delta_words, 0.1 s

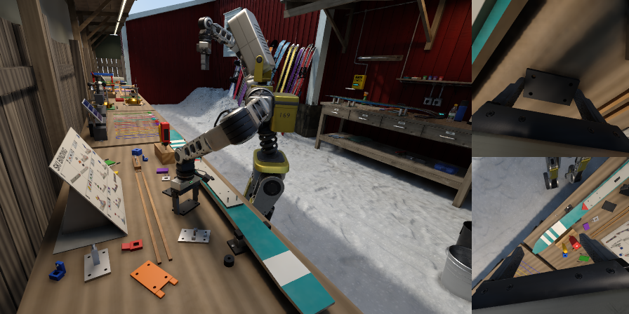R -167 -2 1329, 0 100 0, -4 0 -100, 110. L -164 502 761, 0 100 0, -51 0 -86, 95. Base. Camera 515, 2 36 93, 100 -6 0

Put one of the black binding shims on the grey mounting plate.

L up 4 tipaway 0 close 10 B500500500
